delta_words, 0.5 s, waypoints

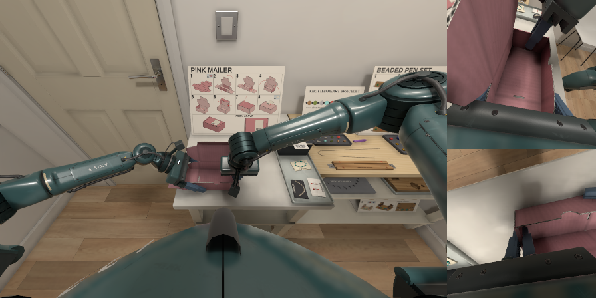R 48 450 299, 1 97 26, -100 1 1, 6. L -74 461 306, 81 59 0, 0 0 -100, 92. Base. Head 0 46. Camera 477, 0 72 70, 100 0 0

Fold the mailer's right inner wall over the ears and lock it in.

R right 5 down 9 tipright 2 close 3 L right 2 near 1 tipaway 0 close 2 B500500500
